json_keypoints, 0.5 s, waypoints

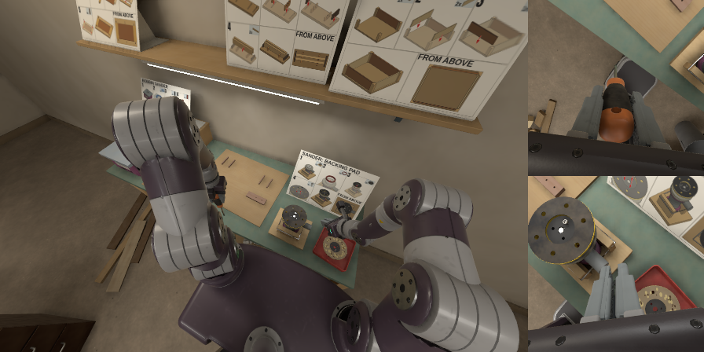R 407 -88 222, 37 42 -83, 75 -66 0, 8. L 251 345 365, 1 1 -100, 41 -91 0, 33. Base. Camera 9 32 972, 55 25 -80, 42 -91 0
{"right": {"points": [362.6, -138.4, 321.7, 396.0, -78.8, 222.1, 417.1, -97.1, 222.1]}, "left": {"points": [250.4, 343.7, 484.7, 261.8, 320.4, 364.6, 240.3, 368.7, 364.9]}, "base": [0.0, 0.0, 0.000]}

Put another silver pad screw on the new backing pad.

{"right": {"points": [372.1, -14.6, 319.5, 391.5, 51.9, 220.7, 414.1, 40.3, 220.6]}, "left": {"points": [250.5, 344.9, 484.6, 255.3, 336.2, 364.6, 247.0, 354.8, 364.7]}, "base": [0.0, -0.8, 0.000]}
